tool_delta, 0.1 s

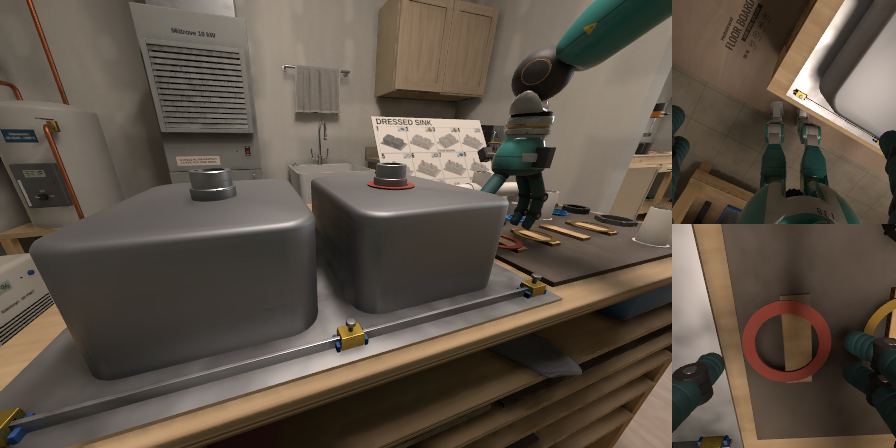R 311 142 402, -1 100 0, 96 1 28, 81, tips 0 -50 146, 12 49 147, -12 48 147. L -309 -152 107, 0 100 0, 70 0 72, 126, tips 0 75 145, 12 -74 147, -12 -74 147. Base. Head -46 20. Camera 197, 0 34 94, 100 0 0

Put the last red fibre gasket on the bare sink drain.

R500500504500500500501t500500500i500500500m500500500 L500500500 B500500500
